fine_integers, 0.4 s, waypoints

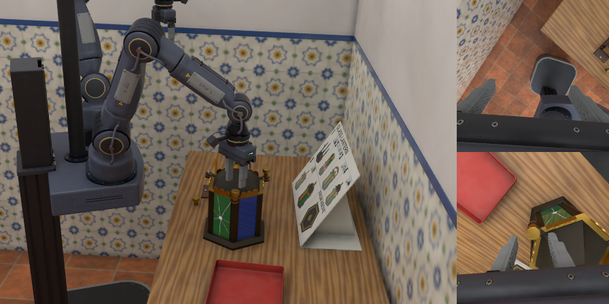R 386 -394 245, 0 0 -100, -39 92 0, 45. L 341 349 472, 0 0 -100, 22 -98 0, 110. Camera -126 -1804 1040, 30 86 -43, 95 -31 4
38643,-39382,24455,6199,-30787,0,4471,34110,34884,47169,31216,3416,-45,11000

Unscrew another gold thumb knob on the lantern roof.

38752,-39285,20335,6248,-30780,10,3971,34149,34896,47155,31214,3415,-45,11000
